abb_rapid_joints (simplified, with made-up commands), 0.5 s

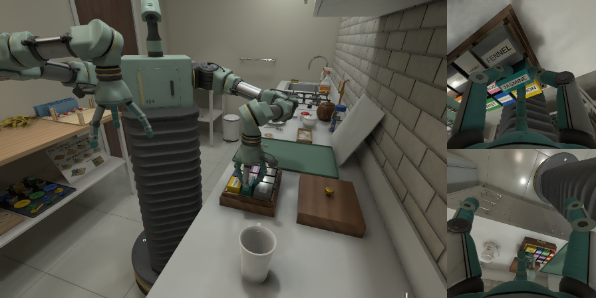R joints 108 33 -86 113 -111 119 86, 422 -122 283, 0 0 -100, -70 71 0, 142, tips 0 -82 146, 71 41 146, -71 41 146. L joints 71 46 -70 103 -144 123 -22, 492 252 93, -1 0 -100, 83 -56 -1, 33, tips 0 23 146, 21 -13 146, -22 -13 146. Torso joints 462. Base. Camera 1082 -7 533, -86 25 -44, 27 96 1
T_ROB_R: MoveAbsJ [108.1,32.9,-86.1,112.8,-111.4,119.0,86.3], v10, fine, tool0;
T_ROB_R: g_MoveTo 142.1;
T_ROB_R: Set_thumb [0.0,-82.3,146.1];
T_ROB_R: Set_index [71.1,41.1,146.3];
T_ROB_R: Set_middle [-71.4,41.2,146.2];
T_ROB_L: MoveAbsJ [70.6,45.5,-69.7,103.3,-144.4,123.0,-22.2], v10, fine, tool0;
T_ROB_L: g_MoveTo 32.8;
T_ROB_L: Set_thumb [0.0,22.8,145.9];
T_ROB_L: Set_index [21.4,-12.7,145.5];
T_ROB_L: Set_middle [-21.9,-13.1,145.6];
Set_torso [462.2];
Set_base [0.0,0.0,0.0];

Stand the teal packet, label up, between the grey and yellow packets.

T_ROB_R: g_MoveTo 141.6;
T_ROB_R: Set_thumb [0.0,-82.0,146.0];
T_ROB_R: Set_index [71.1,40.9,146.4];
T_ROB_R: Set_middle [-71.4,41.1,146.3];
T_ROB_L: MoveAbsJ [70.2,45.4,-69.8,103.0,-144.6,122.6,-22.1], v10, fine, tool0;
T_ROB_L: g_MoveTo 17.8;
T_ROB_L: Set_thumb [0.0,18.1,144.1];
T_ROB_L: Set_index [5.4,-9.7,139.5];
T_ROB_L: Set_middle [-6.9,-10.1,139.6];
Set_base [-0.1,-0.1,0.0];
